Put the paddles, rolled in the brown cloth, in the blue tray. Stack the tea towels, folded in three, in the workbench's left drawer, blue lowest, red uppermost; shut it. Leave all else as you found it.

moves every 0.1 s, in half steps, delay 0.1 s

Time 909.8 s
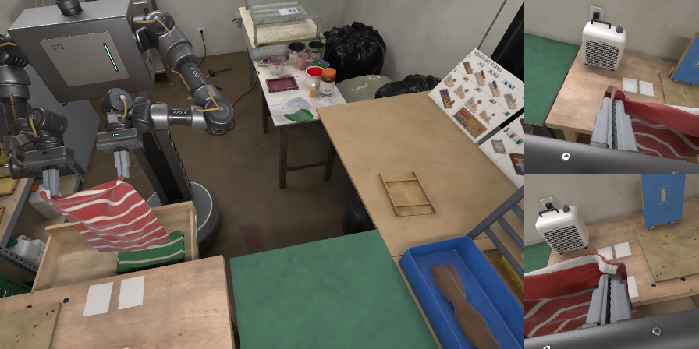C551 R348656362515552416402500483002e283678416 L399650371515552416401500483002e457651437

R507546495510500502500 L508546491510500502500
R505548495510500502500 L508548491510502502500
R503548495510502502500 L506548491510502502500
R504546493510502502500 L506548491510502502500
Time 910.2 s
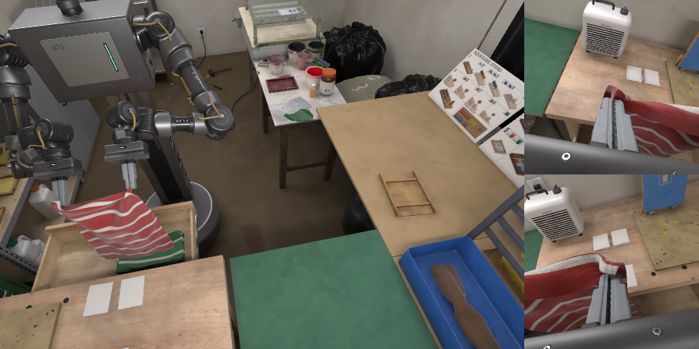C551 R349666361514557419401500483002e283680418 L400659370513558419401500484002e455658441

R505542495510502502500 L506544491510502502500
R503526496 L505526495
R502510500502500500500 L502508498
hold
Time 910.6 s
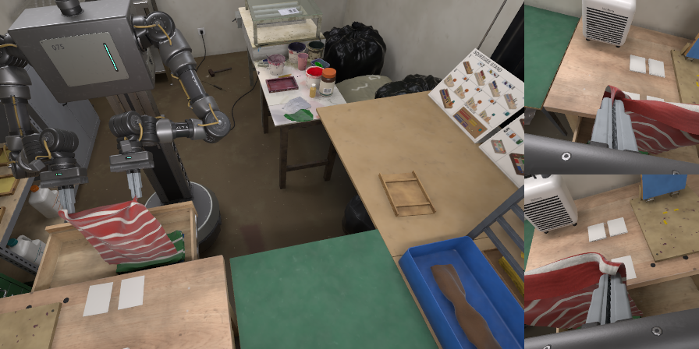C551 R350673360512562422401500484002e282680419 L401667368512562422401500485002e450667445

L500500502
R498498500
hold
hold
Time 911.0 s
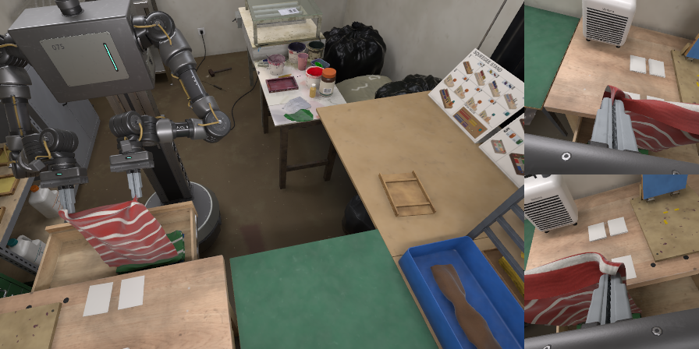C551 R350673360512562422401500484002e282681419 L401667368512562422401500485002e451667445

hold
hold
hold
hold
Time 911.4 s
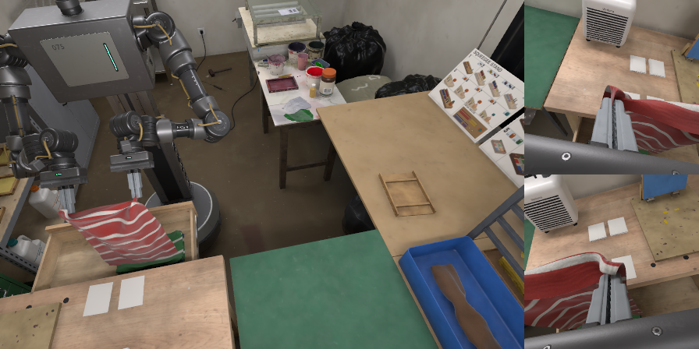C551 R350673360512562422401500484002e282681419 L401667368512562422401500485002e451667445

hold
hold
hold
hold
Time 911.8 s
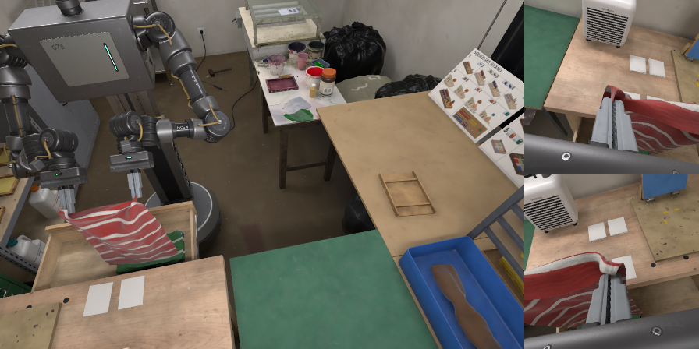C551 R350673360512562422401500484002e282681419 L401667368512562422401500485002e451667445

hold
hold
hold
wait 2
R501502506 L501502506
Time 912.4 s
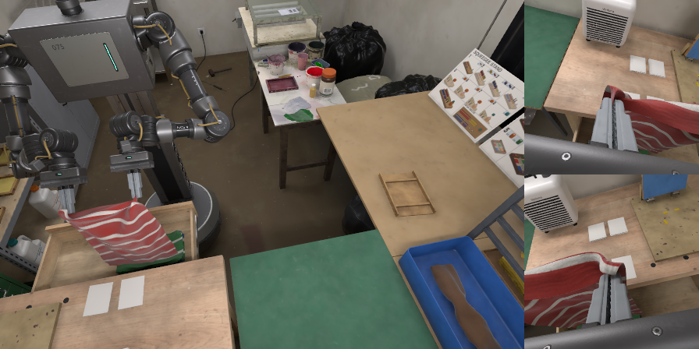C551 R350673360512562422401500484002e282681419 L401667368512562422401500485002e451667445

R502506511 L502504511
R503506513 L503506513
R501506513 L503508513
R500510508 L502510511
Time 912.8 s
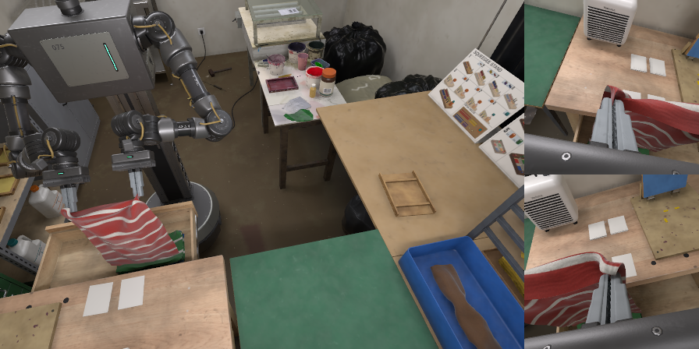C551 R350674362512562422401500484002e281681419 L402668370512562422401500485002e453667446

R499512506 L499510506e511492498
R499512504 L497512504e509492498
R499512504 L500512502e505498503
R499512504 L499512504e503502507
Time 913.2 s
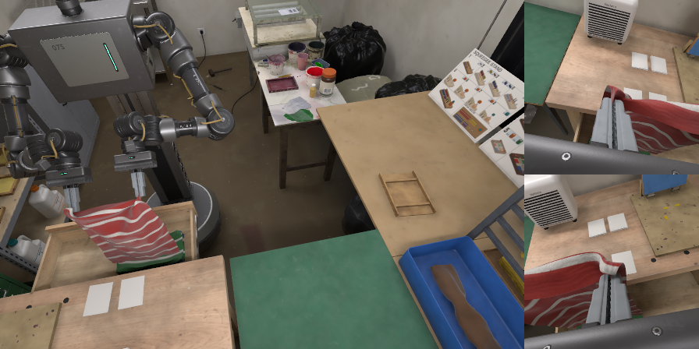C551 R350677363512562422401500484002e280681419 L402670371512562422401500485002e455666447

R499512506 L499510506e505500505
R498510512 L497510514e512494502
R496508520 L496508522e518488502
R495508525 L497508524e520486502
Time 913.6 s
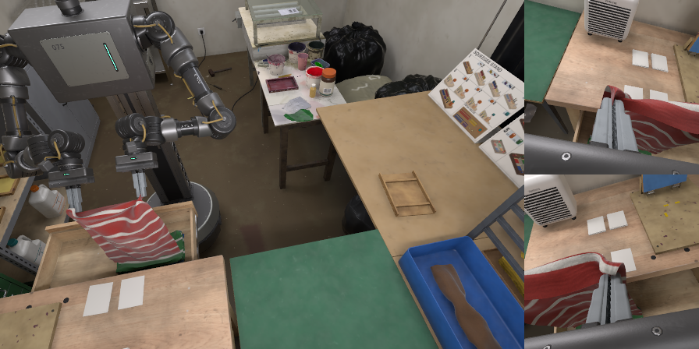C551 R350679365512562422401500484002e278681419 L401673373512562422401500485002e456665448

R497508526 L497510526e518488504
R497508524 L497508526e516486501
R495510525 L495508525e516486501
R495510525502500500500 L494510527502500498500e514488503
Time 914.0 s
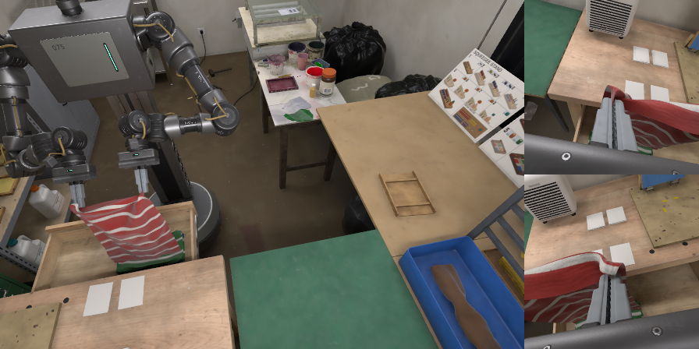C551 R349681371513562422401500484002e276682421 L401674379512562422401500484002e461662448

R496510528 L496510528e512488502
R496510530 L496510530502500500500
R494510529502502500500 L495512532
R496510530 L496510530502500500500
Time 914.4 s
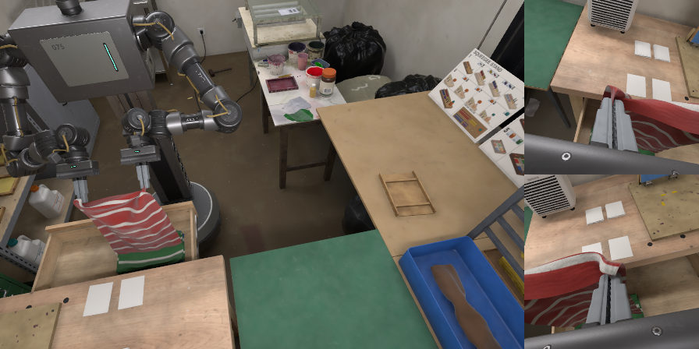C551 R348683377512562423401500484002e275683423 L400677385512563423401500484002e464659448

R496512530502500500500 L496510528504500501500
R496518528504500501500 L494518529506500501500
R496524528506500501500 L494526527506500501500
R494526527506500501500 L496526528506500501500
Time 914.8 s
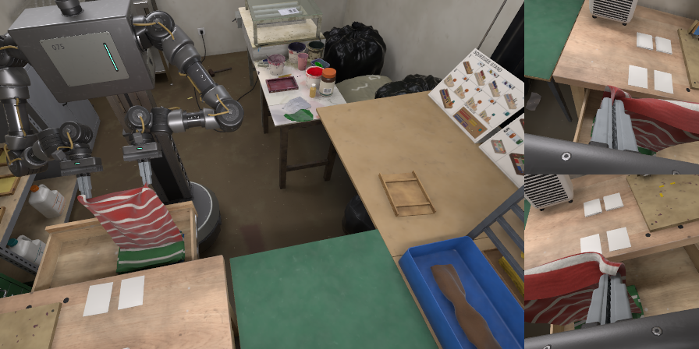C551 R347687383512565425401500484002e274685426 L399680391512565425401500484002e465658449

R494528527508500502500 L496526528506500501500
R494528527508500502500 L496528528506500501500
R496528528506502501500 L494528527508500502500e501506506
R495526525506502501500 L494528527508500500500
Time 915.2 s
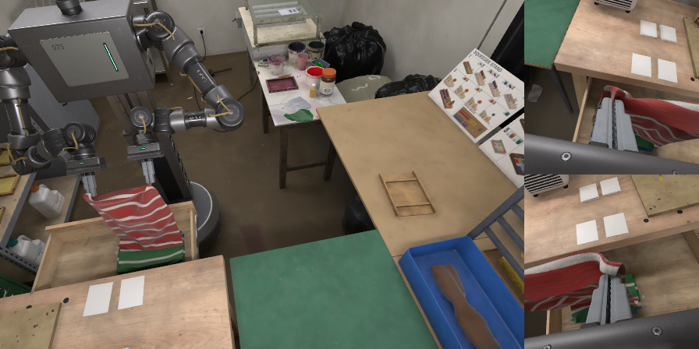C551 R346693390511569428401500484002e272688431 L398687398511569428401500484002e466660452

R495528525508500502500 L495526525506500499500
R494528527508500500500 L496528528506500501500
R496526528506500499500 L496526528508500502500
R496526528506500501500 L496528530508500502500
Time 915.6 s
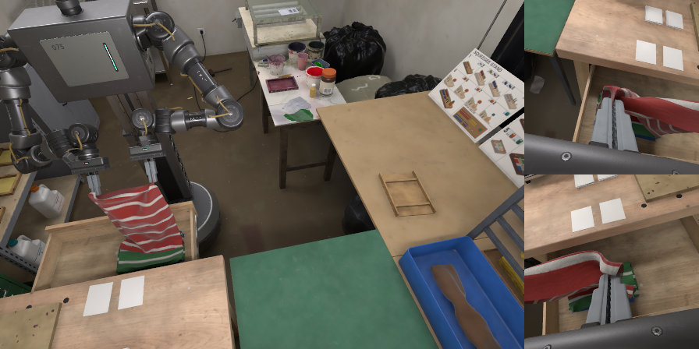C551 R345699395511572432401500484002e271690434 L397692403511572431401500484002e466661453

R496526528506500501500 L494528527506500501500
R494528527506500501500 L494528527506500501500
R494530527508500502500 L496528528508500502500
R496530530508500502500 L496530530508502502500
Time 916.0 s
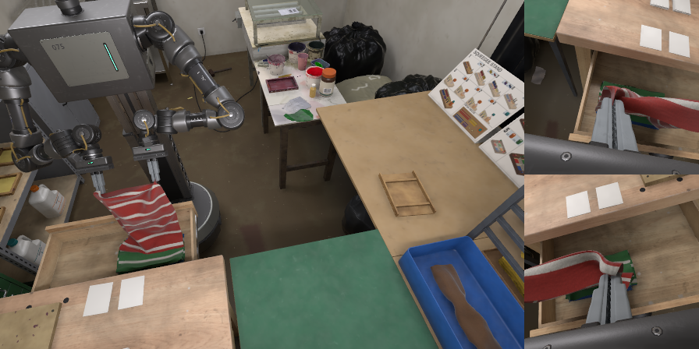C551 R344706401510576436401500484002e268692438 L396699410510576436401500484002e466664456

R496528530508500502500 L496530530506502501500
R494528529506500501500 L496528530506500499500
R494530529506500501500 L494528529508500500500
R494530527508500502500 L494530529508500502500e498508508
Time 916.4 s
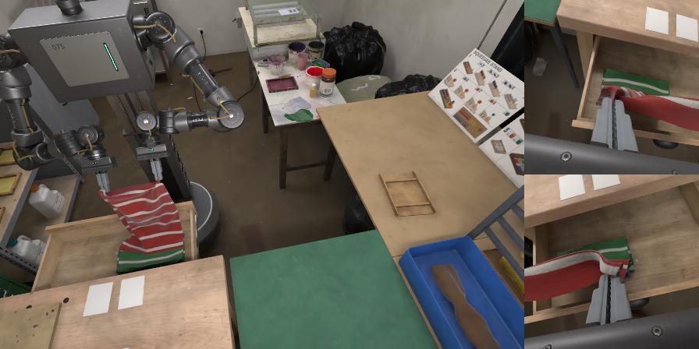C551 R343711407510578439401500484002e267692441 L395705415510579439401500484002e466666458

R497528524508500502500 L495528524508500502500
R502518500 L500516498
R506506473 L506506473
R507500457 L508502459
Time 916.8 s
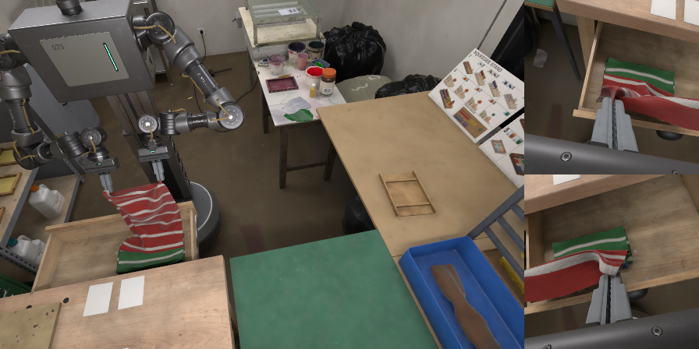C551 R343716409509581442401500484002e266693443 L394709417509581442401500484002e465668461

R507502457 L507502457
R504504460502500498500 L505502456
R504504460 L506504460500500500500
R506506462 L506506462
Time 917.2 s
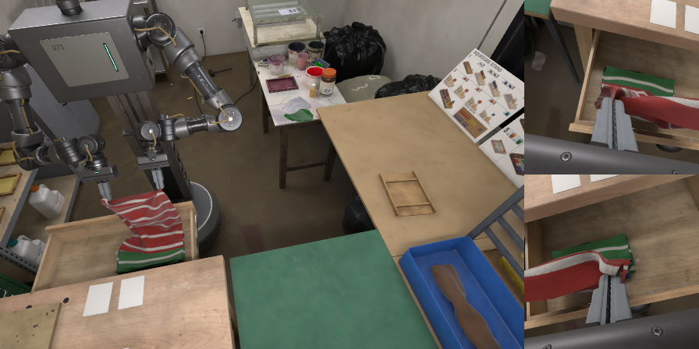C551 R345717399510582443401501484002e267693441 L396710407509582443401500485002e461674465

R506506462500500500500 L506506460500500500500
R506506460502500500500 L508506459
R506508460 L506508460502500500500
R506510460502502500500 L507510458
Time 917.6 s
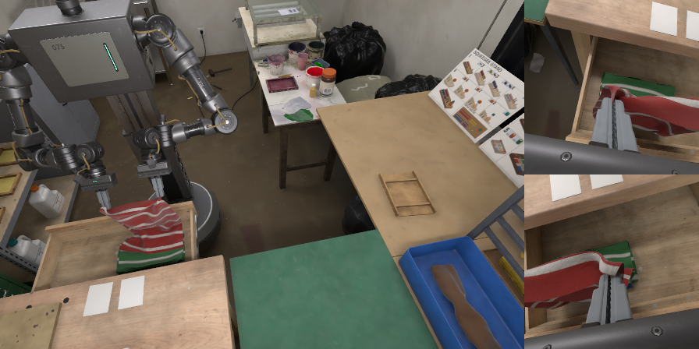C551 R346718391510582444401500484002e269692439 L397712400509582444401500485002e456680468

R506512460502502500500 L506512460502500498500
R506512460504500501500 L507512458502500498500
R506512460 L507514458502498500500
R506514460502500500500 L507516458502498500500
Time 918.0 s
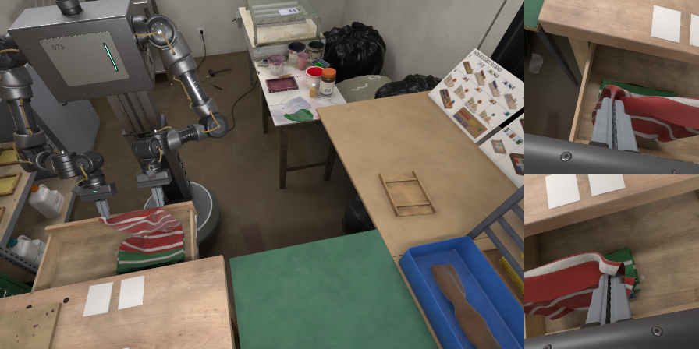C551 R348721381509584446401500484002e273691437 L399715390508584446401500484002e439691473

R504512462502500500500 L508514463502500500500
R502508478 L505508476
R501502494
hold
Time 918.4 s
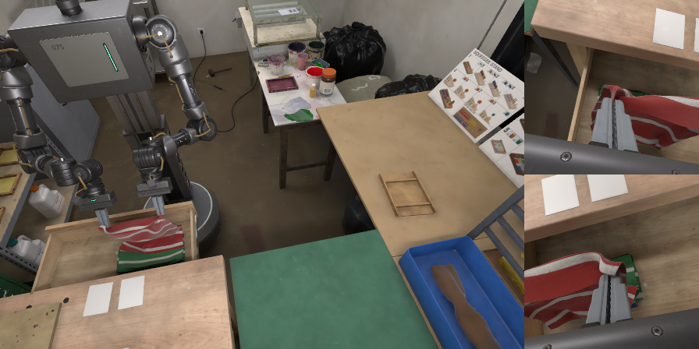C551 R348723376509584447401500484002e275691435 L400717384508585447401500484002e430694474

hold
hold
hold
L498500500
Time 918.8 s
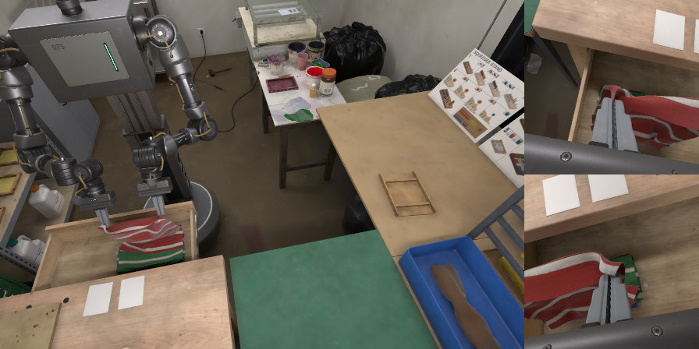C551 R348723376509584447401500484002e275690434 L400717385508584447401500484002e430694474

L498498500
L498498500
hold
hold
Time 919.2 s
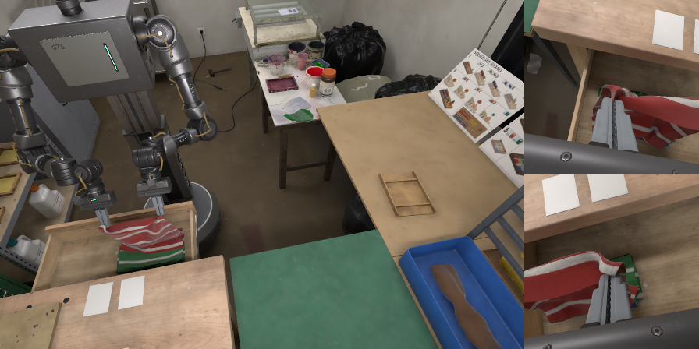C551 R348723376509584447401500484002e275690434 L399717384508584447401500484002e431693474

hold
hold
hold
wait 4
R498482508494500499500 L498482508494500499500
